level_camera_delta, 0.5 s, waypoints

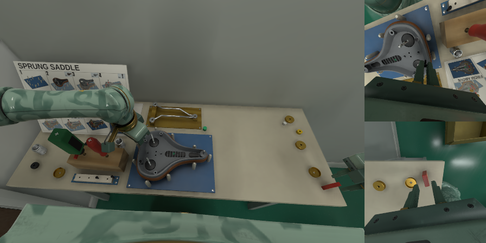R 529 549 126, 0 100 0, 17 0 -98, 32. L -152 494 252, 5 100 4, -83 1 55, 8. Base. Camera 616, 0 83 56, 100 0 0

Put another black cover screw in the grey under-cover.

R501500499500501500500 L509508530501509500498 B500500500
